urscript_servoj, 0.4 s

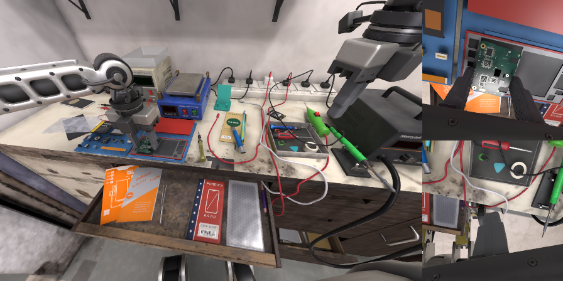R joints 139 70 -110 118 -64 105 39, 330 -300 271, 0 0 -100, 17 -98 0, 0. L joints 96 38 -94 99 -84 90 45, 444 147 118, -4 0 -100, -27 -96 1, 49. Torso joints 228. Base. Head -8 45. Camera 121 -11 431, 70 -10 -71, -14 -99 0
servoj([2.4232, 1.2178, -1.9258, 2.0587, -1.1087, 1.8359, 0.6765]) # right
rq_move(255) # right
servoj([1.6688, 0.6582, -1.6448, 1.7289, -1.4598, 1.5683, 0.7878]) # left
rq_move(141) # left
set_torso([0.228])
set_base([0.000, 0.000, 0.0000])
set_head([-0.1391, 0.7849])

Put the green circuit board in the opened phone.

rq_move(254) # right
servoj([1.6611, 0.6524, -1.6478, 1.7283, -1.4675, 1.5604, 0.7924]) # left
rq_move(145) # left
